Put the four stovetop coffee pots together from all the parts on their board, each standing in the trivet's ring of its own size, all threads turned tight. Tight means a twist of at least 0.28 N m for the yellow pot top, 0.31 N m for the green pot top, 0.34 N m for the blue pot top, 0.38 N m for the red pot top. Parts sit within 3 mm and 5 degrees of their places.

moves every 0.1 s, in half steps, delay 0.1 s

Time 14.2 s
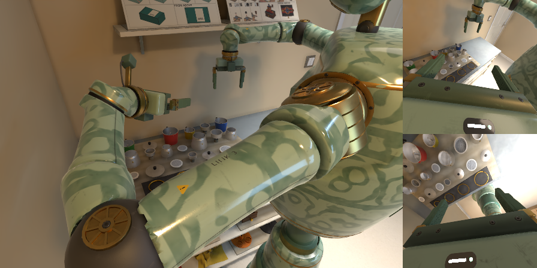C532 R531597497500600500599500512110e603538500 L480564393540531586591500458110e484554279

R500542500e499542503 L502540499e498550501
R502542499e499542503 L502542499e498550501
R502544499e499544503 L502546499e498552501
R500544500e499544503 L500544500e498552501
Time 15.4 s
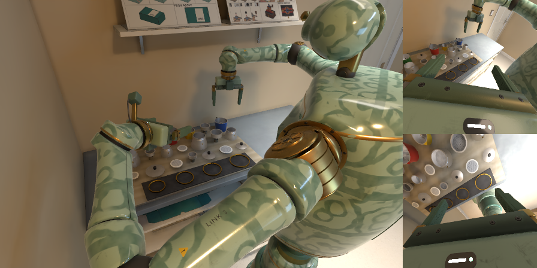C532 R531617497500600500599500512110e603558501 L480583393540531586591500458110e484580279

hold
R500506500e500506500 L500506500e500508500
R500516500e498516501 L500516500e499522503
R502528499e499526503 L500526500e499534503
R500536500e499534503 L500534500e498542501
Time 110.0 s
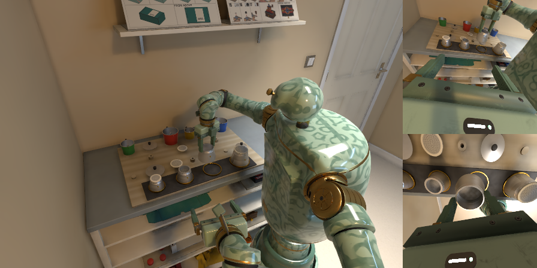C532 R509657464500600500575500567063e529623530 L511638364475531592597500526110e585634276

hold
hold
hold
hold
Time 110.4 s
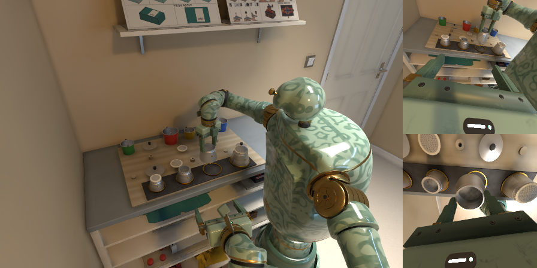C532 R509657464500600500574500567063e530623531 L512638364475531592596500526110e588634277

hold
hold
R509514501
R518532502
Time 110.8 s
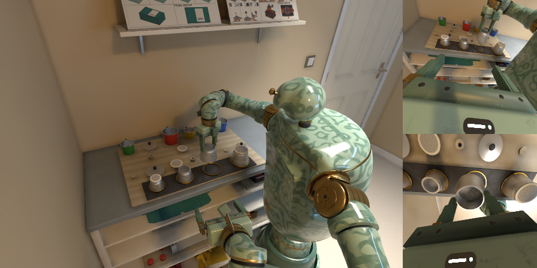C532 R509657464500600500574500567063e530623531 L513638364475531592596500526110e588634277

R522548502
R522556502
R522550502
R518538502
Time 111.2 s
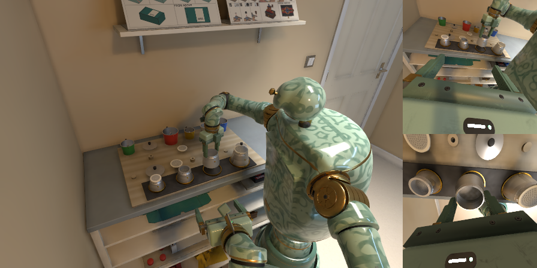C532 R513667465500600500574500567063e532628533 L513638364475531592596500526110e588634277

R511520500500498500500
hold
hold
hold
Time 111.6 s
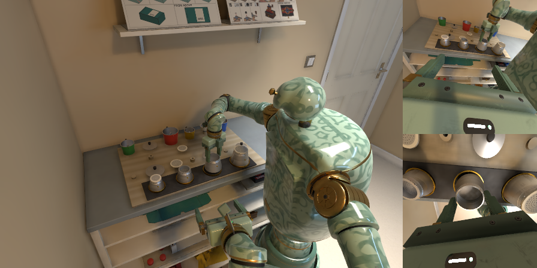C532 R516672465500600500574500568063e534631534 L513638364475531592596500526110e588634277

R496508501
R494518500
R496518500
R500512500
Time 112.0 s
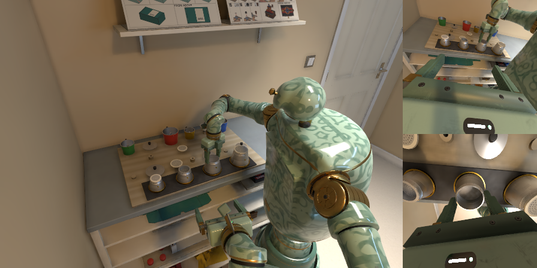C532 R515675465500600500574500568063e534631534 L513638364475531592596500526110e588634277

R502506499
hold
R500500500
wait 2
R500500500502500499515
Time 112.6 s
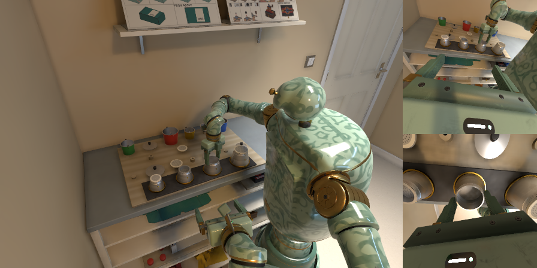C532 R515676465500600500573500568063e535632534 L513638364475531592596500526110e588634277

hold
hold
hold
R503494501
R500488500
